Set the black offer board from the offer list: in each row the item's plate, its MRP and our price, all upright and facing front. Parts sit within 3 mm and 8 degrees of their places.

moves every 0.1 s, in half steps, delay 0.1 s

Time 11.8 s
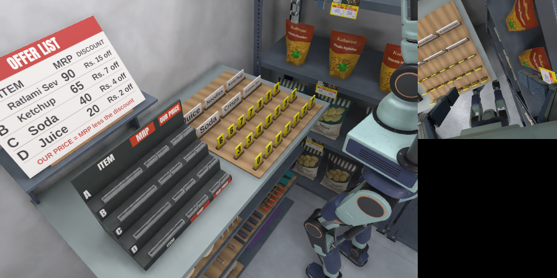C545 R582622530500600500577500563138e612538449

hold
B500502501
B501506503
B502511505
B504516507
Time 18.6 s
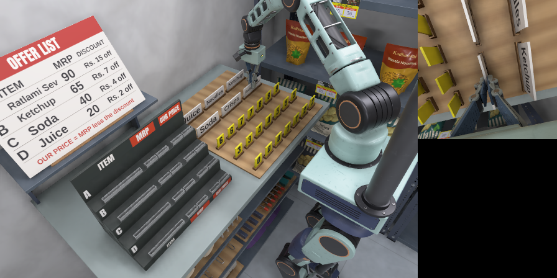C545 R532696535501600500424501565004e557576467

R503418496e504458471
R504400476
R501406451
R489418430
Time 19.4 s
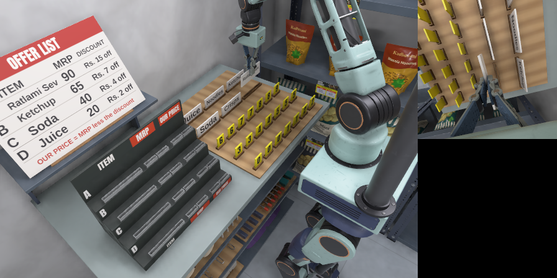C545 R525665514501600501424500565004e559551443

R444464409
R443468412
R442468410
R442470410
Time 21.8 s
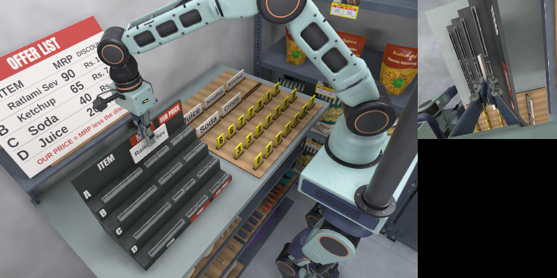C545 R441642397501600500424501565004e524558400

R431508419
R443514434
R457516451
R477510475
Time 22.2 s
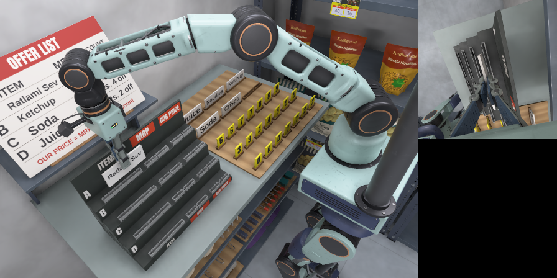C545 R428644382502600500424501565004e514569394

hold
R500498500498500501500
R500498500498500501500
R498502501
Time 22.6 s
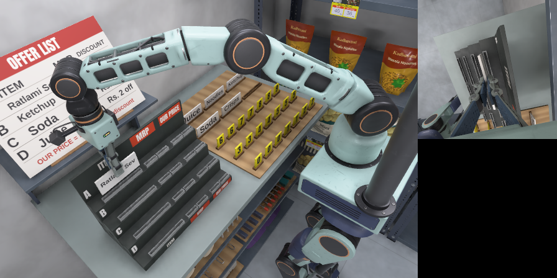C545 R425645379501600500424501565004e512573392

R494520505
R489540510
R491542509498500501500
R497528504
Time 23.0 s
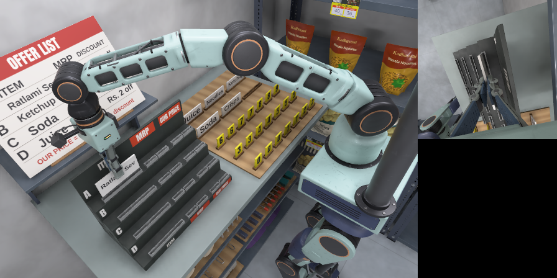C545 R424651380501600499424501565004e510575393

R502516499
R499510498500500500514
R500506500
R500502500500500500500
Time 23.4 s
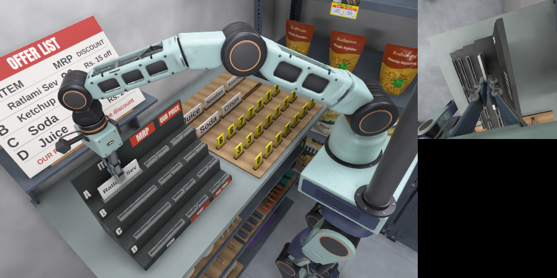C545 R424654380500600499424501565010e510575393

hold
hold
hold
R500476500
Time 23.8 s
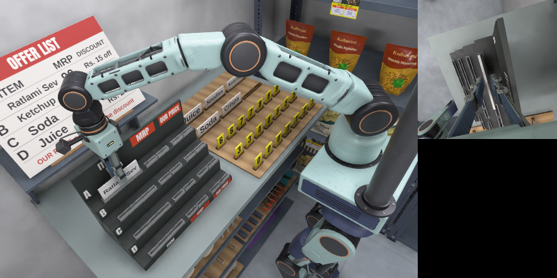C545 R424655380500600499424501565020e510575393

R504452503
R520448515
R539458531
R554470545
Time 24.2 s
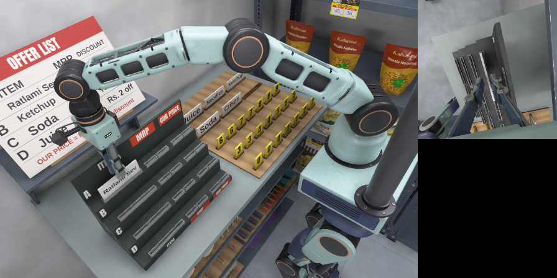C545 R425647381500600499424501565020e513572394

R567482559
R574496569
R575504575502500499500
R575510580
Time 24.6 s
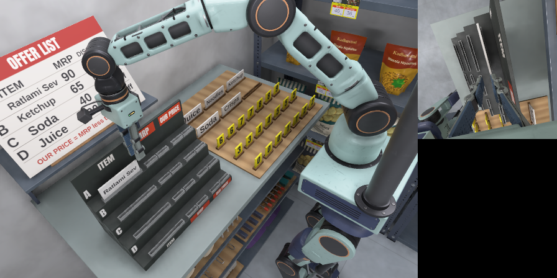C545 R439643394499600499424500565020e526556401

R575514580
R572518583
R570518584
R568520585e542478514
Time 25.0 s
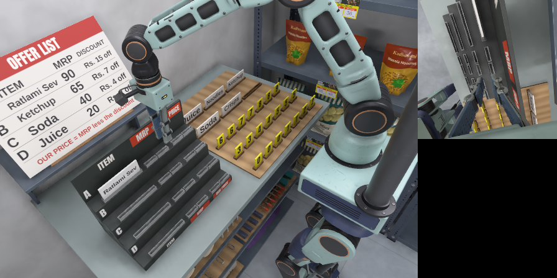C545 R456646411499600499424500565020e539547407

R567522586
R565524587
R561524588
R556526591
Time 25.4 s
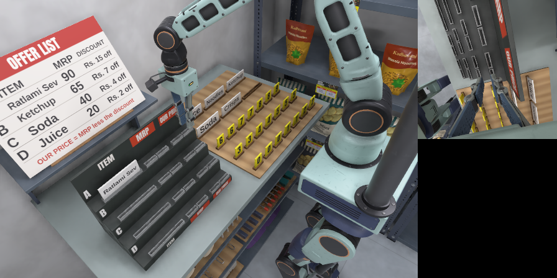C545 R473651432499600499424500565020e550542412

R550526593
R545528596
R541528598
R537528598502500499500
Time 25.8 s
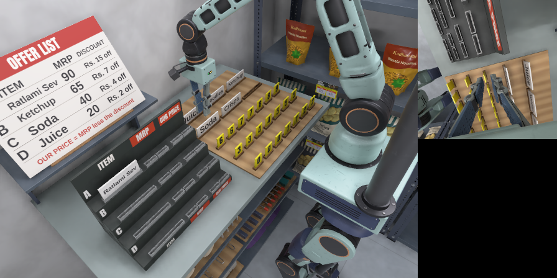C545 R484657453500600499424501565020e551543420

R534528601
R533528604502500499500
R532528602
R532528602
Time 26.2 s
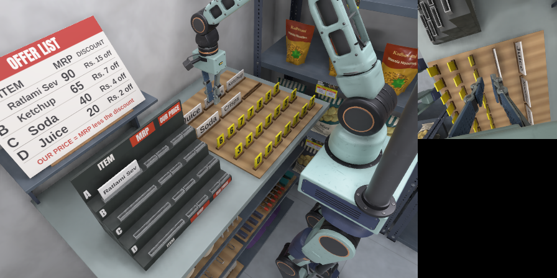C545 R492663476500600499424501565020e550548431

R530528603
R530528601
R530530603
R529530604
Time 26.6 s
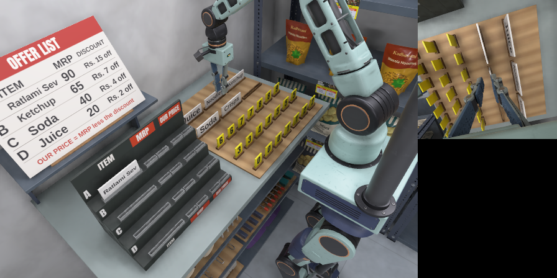C545 R498669495501600499424501565020e549554440

R528528602
R528528602
R529528604
R525528601
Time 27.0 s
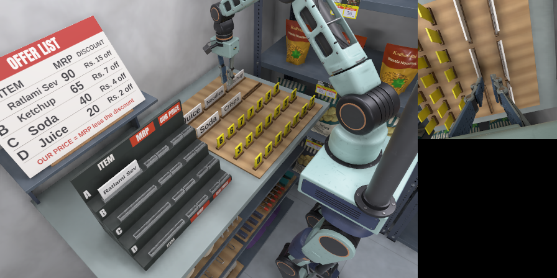C545 R505675518501600499424501565020e549566455

R527528600
R525528592
R521526583
R518524567
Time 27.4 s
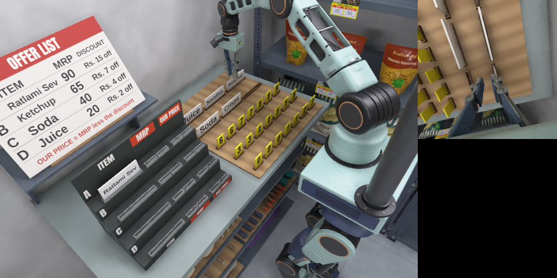C545 R511682542501600499424501565020e550587470

R515522550
R506512528
hold
R500498500
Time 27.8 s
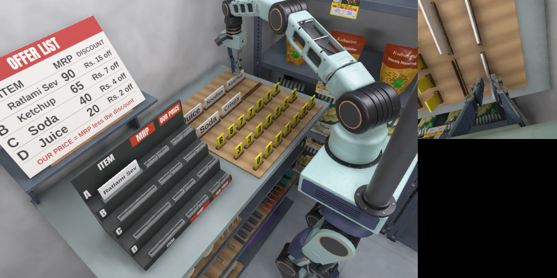C545 R514686551501600499424501565020e551596474

hold
hold
hold
R500524500
